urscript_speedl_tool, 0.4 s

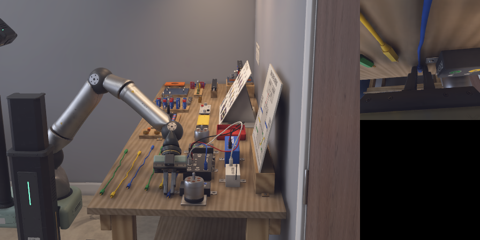R -47 653 1535, -5 70 -71, 100 0 -8, 11. Base. Camera 670, 0 26 97, 100 2 0

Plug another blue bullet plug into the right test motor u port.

speedl(in_tool([-0.066, 0.008, -0.059, 0.00, 0.35, 0.51]), a=5)
rq_move(255)
set_base([0.000, 0.000, 0.000])
